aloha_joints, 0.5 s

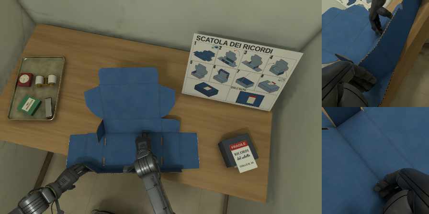R joints 47 23 -52 78 41 -59 12, 620 -86 794, 2 0 -100, 88 48 2, 70, tips 12 -2 105, 18 81 105, 3 81 105, -10 81 102, -24 81 89. L joints 4 32 -29 131 15 -72 24, 427 119 813, 14 -6 -99, -92 36 -15, 74, tips 12 4 104, 18 -83 105, 3 -82 106, -11 -83 103, -23 -82 89. Torso joints 682. Base. Camera 495 -219 1769, 32 10 -94, 27 -96 -1
[0.071, 0.564, -0.504, 2.288, 0.258, -1.254, 0.412, 0.92, 0.012, 0.004, 0.104, 0.018, -0.083, 0.105, 0.003, -0.082, 0.106, -0.011, -0.083, 0.103, -0.023, -0.082, 0.089, 0.828, 0.405, -0.907, 1.354, 0.716, -1.026, 0.208, 0.87, 0.012, -0.002, 0.105, 0.018, 0.081, 0.105, 0.003, 0.081, 0.105, -0.010, 0.081, 0.102, -0.024, 0.081, 0.089, 0.682, 0.000, 0.000, 0.000]

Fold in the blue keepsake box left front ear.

[0.336, 0.466, -0.619, 2.041, 0.476, -1.189, 0.189, 0.93, 0.012, 0.004, 0.104, 0.018, -0.083, 0.105, 0.004, -0.083, 0.105, -0.011, -0.083, 0.102, -0.023, -0.083, 0.088, 0.819, 0.405, -0.909, 1.349, 0.711, -1.014, 0.208, 0.89, 0.014, -0.003, 0.105, 0.018, 0.081, 0.105, 0.003, 0.082, 0.106, -0.010, 0.082, 0.102, -0.024, 0.081, 0.089, 0.681, 0.000, 0.000, 0.000]
